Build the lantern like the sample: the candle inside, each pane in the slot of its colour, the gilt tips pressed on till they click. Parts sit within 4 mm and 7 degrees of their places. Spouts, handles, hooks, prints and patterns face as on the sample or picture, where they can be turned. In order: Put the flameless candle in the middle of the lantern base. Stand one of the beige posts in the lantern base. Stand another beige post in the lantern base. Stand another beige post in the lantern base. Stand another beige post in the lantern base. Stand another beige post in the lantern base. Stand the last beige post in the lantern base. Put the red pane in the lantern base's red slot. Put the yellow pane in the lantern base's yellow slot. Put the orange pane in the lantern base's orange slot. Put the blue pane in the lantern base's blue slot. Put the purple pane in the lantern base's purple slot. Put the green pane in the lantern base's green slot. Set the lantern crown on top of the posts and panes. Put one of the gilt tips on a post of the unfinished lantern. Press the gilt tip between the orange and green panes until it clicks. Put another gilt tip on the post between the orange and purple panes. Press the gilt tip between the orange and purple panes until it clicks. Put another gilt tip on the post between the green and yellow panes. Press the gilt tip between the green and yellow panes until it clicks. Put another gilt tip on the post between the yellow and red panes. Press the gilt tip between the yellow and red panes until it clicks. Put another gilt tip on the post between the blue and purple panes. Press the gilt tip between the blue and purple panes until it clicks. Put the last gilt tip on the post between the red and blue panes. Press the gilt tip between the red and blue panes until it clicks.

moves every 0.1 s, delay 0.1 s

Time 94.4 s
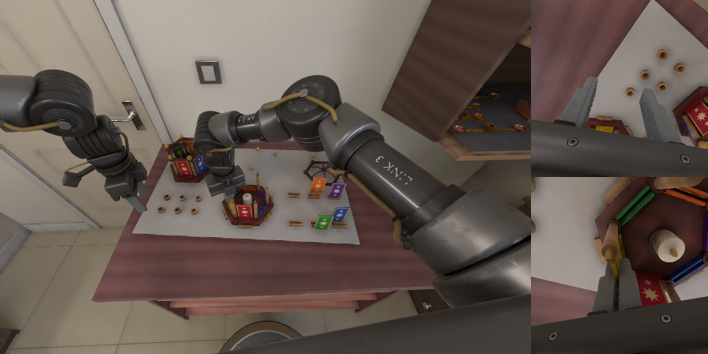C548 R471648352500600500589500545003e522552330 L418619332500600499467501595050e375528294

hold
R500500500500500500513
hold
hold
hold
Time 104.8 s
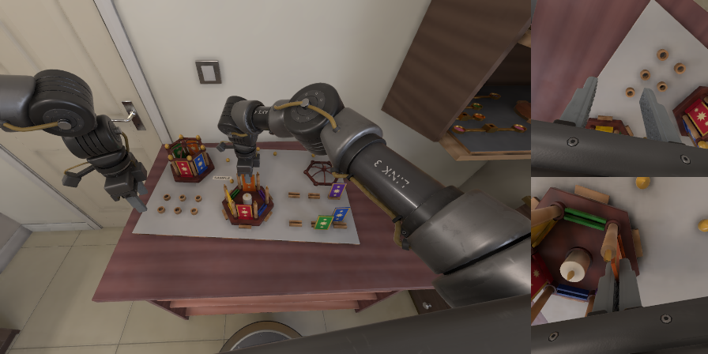C548 R485648374500600500506500600003e525555331 L418619332500600499467501595050e375528294

R500500500500500500513
hold
hold
hold
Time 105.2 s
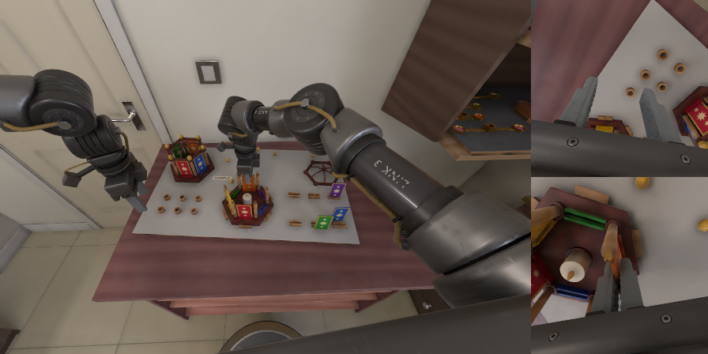C548 R485648374500600500506500600012e525556331 L418619332500600500467500595050e375528294

hold
R501497499
R501493500
R501483500
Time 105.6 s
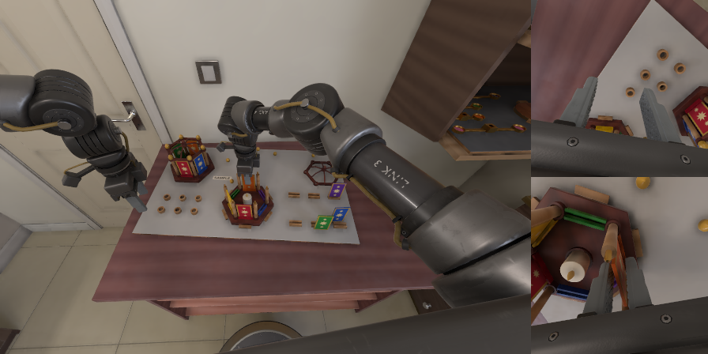C548 R485648374500600500506500600016e525555331 L418619332500600500467500595050e375528295

R500473499
R504462498
R510458496500499500504
R520461492
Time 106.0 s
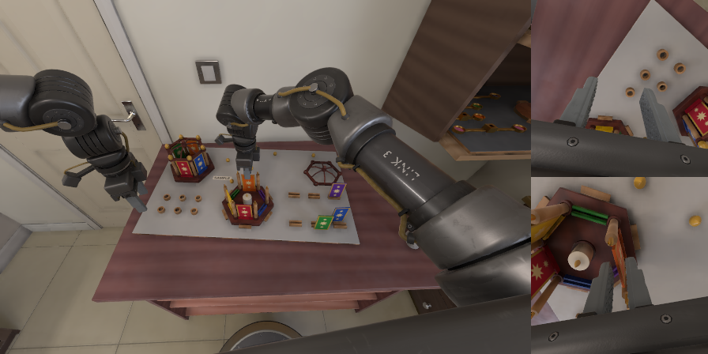C548 R486639374500600500506500600016e528548332 L418619332500600499467501595050e375528294

R531470487
R542484483500499500500
R550496480499498500500
R554504479499498500500
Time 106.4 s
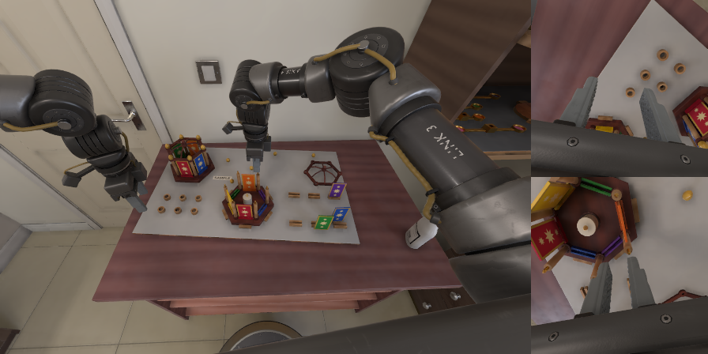C548 R496627370500600501504499600020e544536336 L418619332500600500467501595050e375528295

R555509478499498500500
R555511477
R554511477500498500500
R554511477
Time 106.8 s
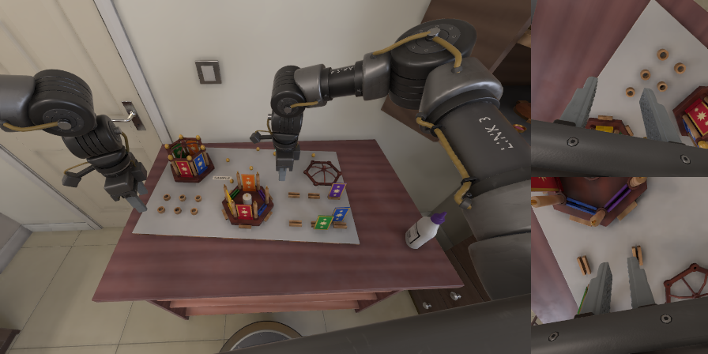C548 R517629361500600500502500600020e568535338 L418619332500600499467501595050e375528294

R554511478499498500500
R555512478499498499500
R555511478499498499500
R552511478e548503484
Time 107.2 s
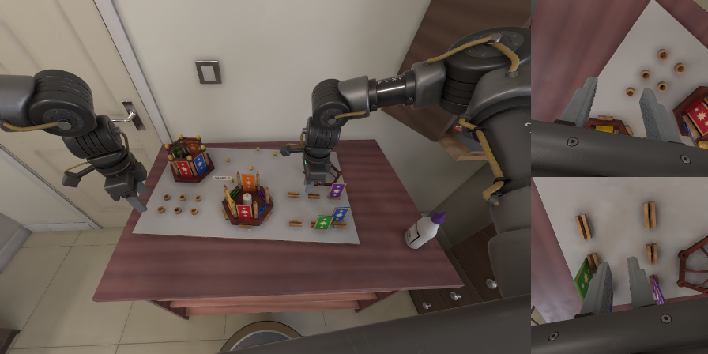C548 R538634353500600500499500600020e590537335 L418619332500600500467501595050e375528294

R547509480500499500500e543503483
R540508483500498500500e535503484
R532507487
R523505491
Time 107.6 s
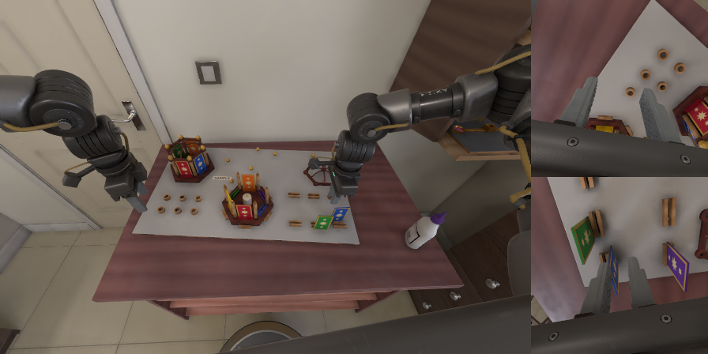C548 R556638345500600500497500600020e607538328 L418619332500600500467500595050e375528295

R515503494
R508501497
R504501498
R501500499
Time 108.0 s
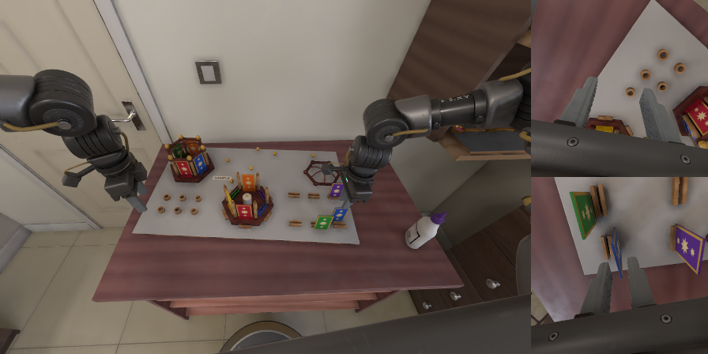C548 R563639342500600500497500600020e613539325 L418619332500600500467501595050e375528294

hold
hold
R499504500
R499509499
R499518498
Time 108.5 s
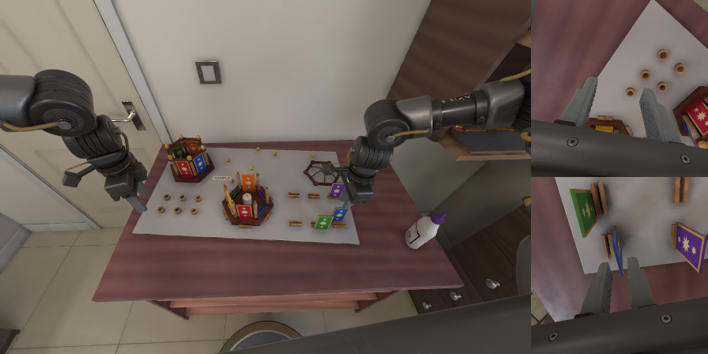C548 R564639342500600500497500600020e613540325 L418619332500600500467500595050e375528295

R500524499
R500525499
R500521500
R500515500
